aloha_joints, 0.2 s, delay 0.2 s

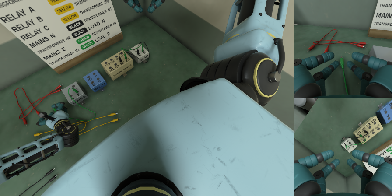R joints 118 65 -100 98 104 -104 -13, 459 -332 331, 0 -1 -100, 68 73 -1, 33, tips 19 -24 109, 19 24 109, -19 17 131, -19 -17 131. L joints 74 42 -129 109 -17 -84 -140, 526 231 56, 93 21 -30, 22 -98 0, 32, tips 19 24 109, 19 -24 109, -19 -17 131, -19 17 131. Torso joints 772. Base. Head -40 68. Camera 97 -37 597, 29 -25 -93, -64 -76 0
[1.284, 0.735, -2.250, 1.901, -0.299, -1.468, -2.446, 0.29, 0.019, 0.024, 0.109, 0.019, -0.024, 0.109, -0.019, -0.017, 0.131, -0.019, 0.017, 0.131, 2.063, 1.130, -1.743, 1.712, 1.813, -1.815, -0.233, 0.29, 0.019, -0.024, 0.109, 0.019, 0.024, 0.109, -0.019, 0.017, 0.131, -0.019, -0.017, 0.131, 0.772, 0.000, 0.000, 0.000, -0.700, 1.180]

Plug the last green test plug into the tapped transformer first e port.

[1.249, 0.743, -2.244, 1.872, -0.360, -1.446, -2.436, 0.29, 0.019, 0.024, 0.109, 0.019, -0.024, 0.109, -0.019, -0.017, 0.131, -0.019, 0.017, 0.131, 2.063, 1.130, -1.744, 1.713, 1.812, -1.814, -0.232, 0.29, 0.019, -0.024, 0.109, 0.019, 0.024, 0.109, -0.019, 0.017, 0.131, -0.019, -0.016, 0.130, 0.772, 0.000, 0.000, 0.000, -0.700, 1.180]
